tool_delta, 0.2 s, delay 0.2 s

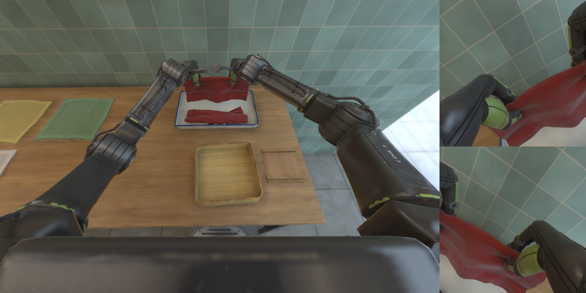R 54 434 620, -14 94 32, -1 -32 95, 2, tips 15 32 125, 24 50 126, 6 46 125, -10 43 56, -22 42 51. L -96 443 622, 15 93 33, 1 33 -94, 0, tips 16 -35 125, 24 -50 125, 7 -47 124, -10 -43 56, -22 -42 51. Base. Head 0 57. Camera 585, 0 84 54, 100 0 0

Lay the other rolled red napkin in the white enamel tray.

R505526511494500499498t500513496i498494498m499497498r500500500l501499501 L492476509505500501500t500490497i498506498m500502499r500500500l500500500 B500500500
